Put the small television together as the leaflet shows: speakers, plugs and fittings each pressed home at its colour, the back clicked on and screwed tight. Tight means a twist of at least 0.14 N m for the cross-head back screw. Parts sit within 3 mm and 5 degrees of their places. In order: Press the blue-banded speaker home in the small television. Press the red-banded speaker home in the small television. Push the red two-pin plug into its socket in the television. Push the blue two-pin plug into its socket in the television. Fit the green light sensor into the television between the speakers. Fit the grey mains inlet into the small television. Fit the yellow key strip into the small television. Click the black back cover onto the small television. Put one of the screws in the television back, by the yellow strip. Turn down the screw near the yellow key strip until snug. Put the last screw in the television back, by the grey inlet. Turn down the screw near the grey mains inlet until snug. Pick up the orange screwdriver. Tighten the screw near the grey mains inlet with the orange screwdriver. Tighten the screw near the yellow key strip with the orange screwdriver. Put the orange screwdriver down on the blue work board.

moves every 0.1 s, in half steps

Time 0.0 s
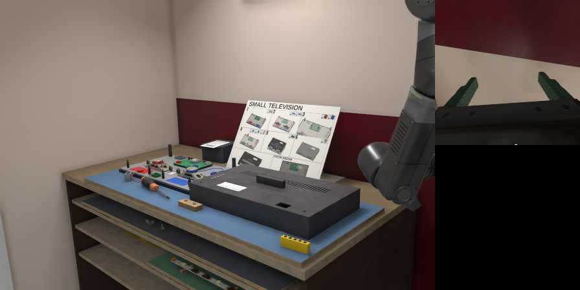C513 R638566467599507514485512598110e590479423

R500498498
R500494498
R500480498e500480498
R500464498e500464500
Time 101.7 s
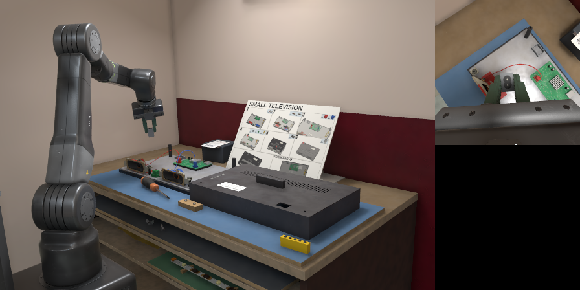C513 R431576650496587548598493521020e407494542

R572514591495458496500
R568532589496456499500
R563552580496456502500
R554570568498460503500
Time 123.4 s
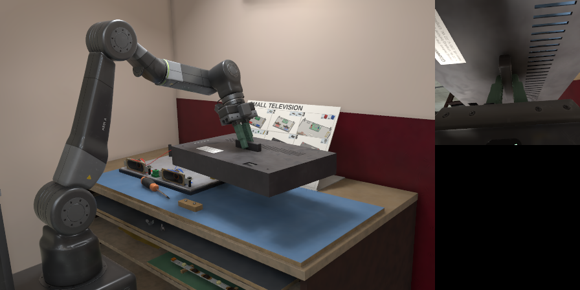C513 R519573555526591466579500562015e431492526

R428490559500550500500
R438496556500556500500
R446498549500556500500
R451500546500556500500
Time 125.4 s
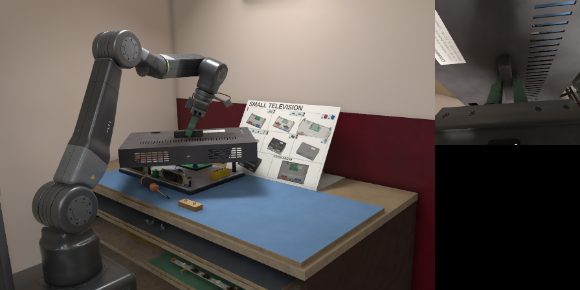C513 R471572604458591498504500400015e431498540

R463498550500556500500
R460496553500556500500
R461496558500556500500
R460498567502556501500
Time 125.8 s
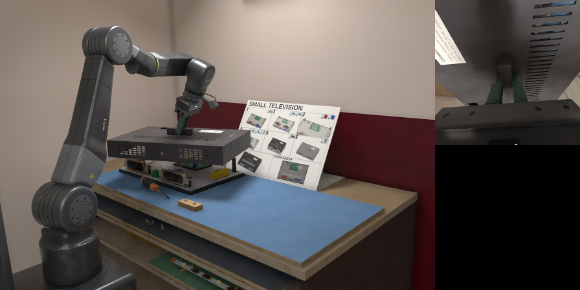C513 R461572618462591518455500411015e425495538

R461498576503552500500
R468504579501544498500
R480514577500534500500
R495530564502520501500
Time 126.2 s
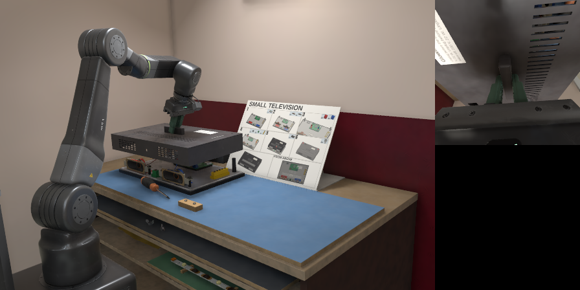C513 R455575635470591530429500429015e421496542

R505540546
R506548525501502498500
R504554511
R502550501500500500500
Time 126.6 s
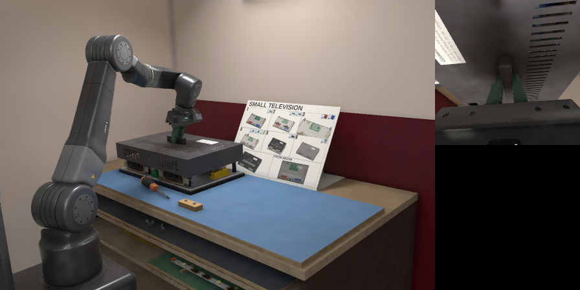C513 R456586640471591531428501431015e424500549

R501542498
R502528497
R501516496
hold
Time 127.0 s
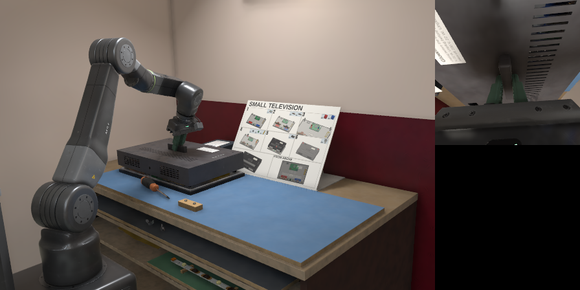C513 R457592640471591530428500430015e425502552

hold
R500496497
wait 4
R501494496
hold
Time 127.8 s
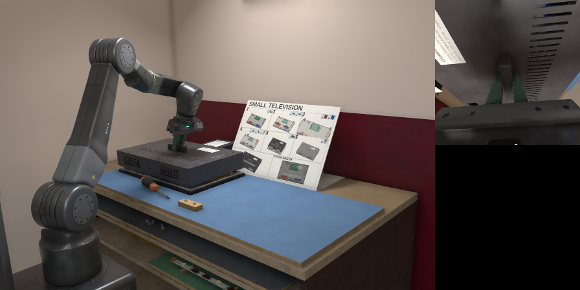C513 R457592640471591530428500430015e425502552

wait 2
R500498497
R501500496
R501506496502500501500
R501510496
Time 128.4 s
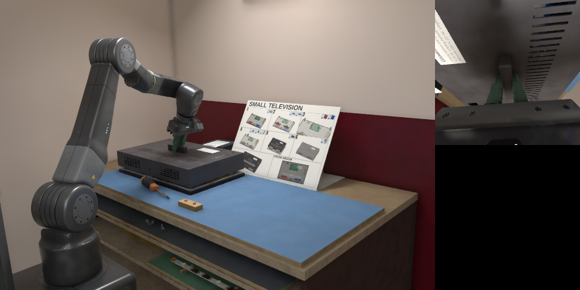C513 R457593640471591531428501430015e425502552

R501512496
R500512497
R500510497
R500506500
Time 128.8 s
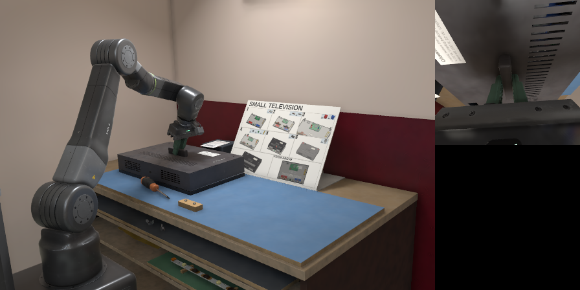C513 R457596640471591530428500430016e426503552

R500504500
R498504499
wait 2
R498508499
R498514499
R498522499
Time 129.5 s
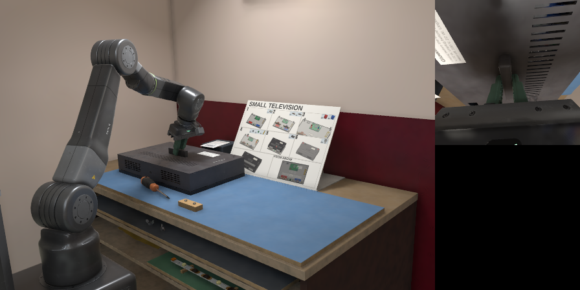C513 R457596640471591531428500430015e426503553

R498530499
R498536499
R498538499
R497538500
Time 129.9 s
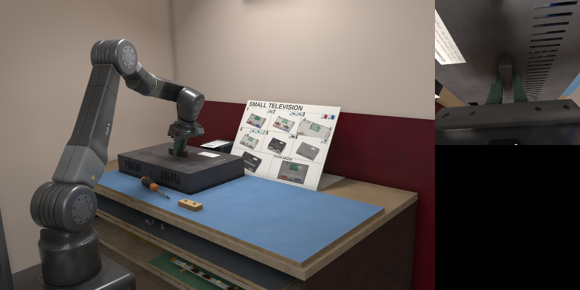C513 R457597640471590531428501430015e426503553

hold
hold
R497526500
R497514500
R497504500
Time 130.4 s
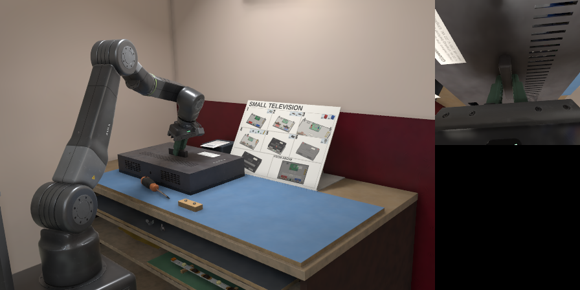C513 R457597640471590531428501430015e426503553

R497494500
R498492499
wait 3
R498494499
R498496499
R497498500500500500514
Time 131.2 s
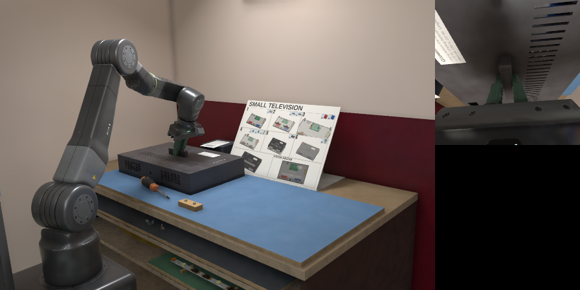C513 R457597640470590531428500430015e426503552

hold
hold
hold
hold
R500500497
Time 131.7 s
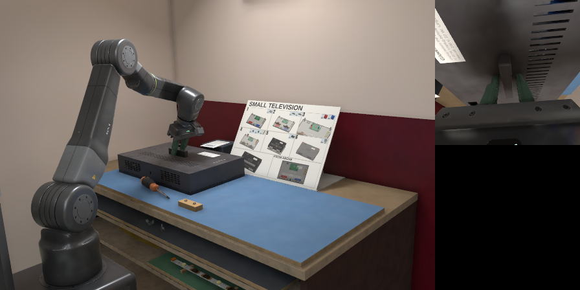C513 R457597640470590531428500430029e426503553

R500498497
R500488497
R502474494
R506456482504492495500
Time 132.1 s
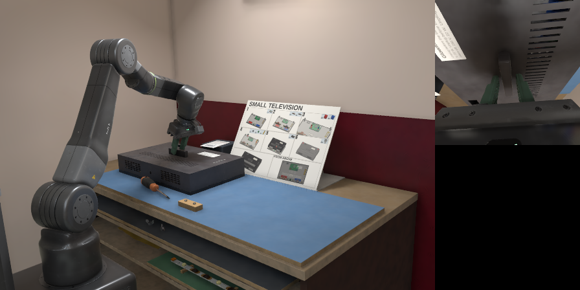C513 R457595640470590531429500430029e426502552

R509442464507480488500
R513446432511462476500
R521460406512444467500
R526476385510432463500
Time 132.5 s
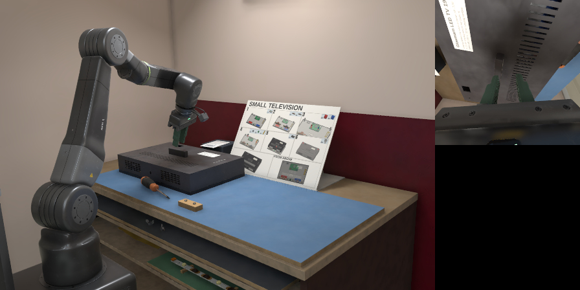C513 R460584626477593530451516414029e421494539

R528492376507426460500
R526502372504422461500
R527508370502422461492
R527514370499422464500
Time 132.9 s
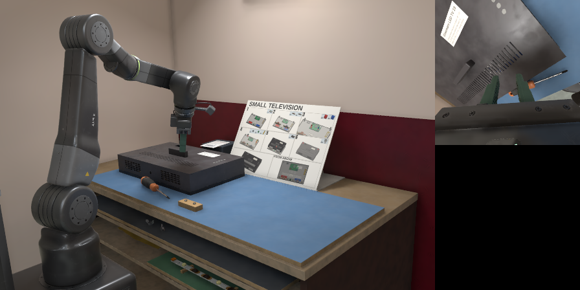C513 R466583603488596526504527404029e416487522

R526518372495422466500
R528524373491422468500
R528530373489424472500
R525536376485426476500
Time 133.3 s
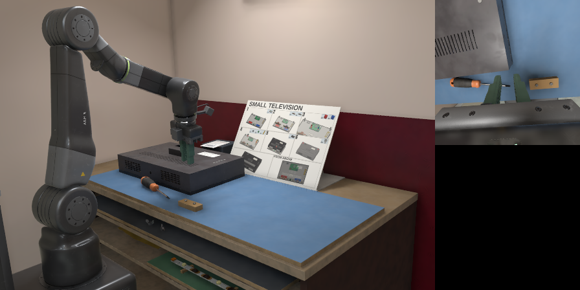C513 R472588572499598518567514427021e411484510

R523544380482430481500
R519556394480438490500
R516562412478450499500
R510552443483466502500
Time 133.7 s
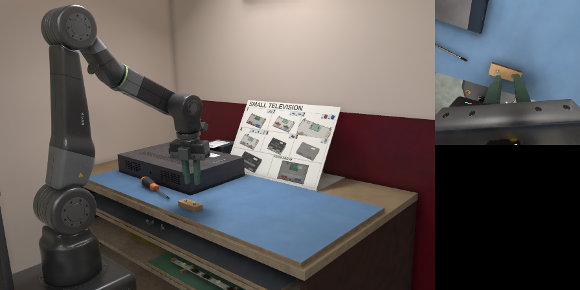C513 R476600549502600505594500465021e413485509

R504536468488482503500
R501518486
hold
R498500499500500500500
hold
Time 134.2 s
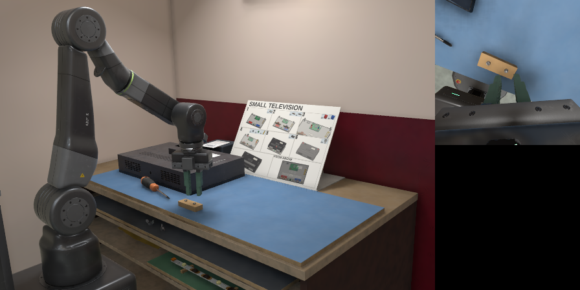C513 R477605545500600500596500473021e416485511

hold
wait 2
R500500503
hold
R499500502
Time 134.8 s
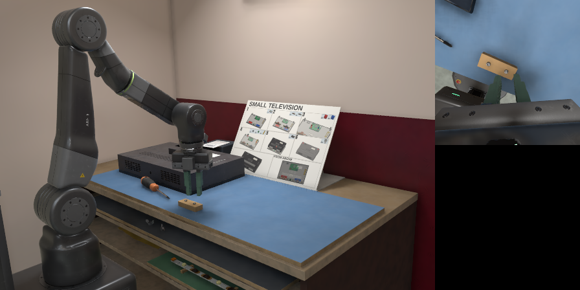C513 R477605545500600500596500473021e416485511

hold
hold
hold
R499510502
R498520503
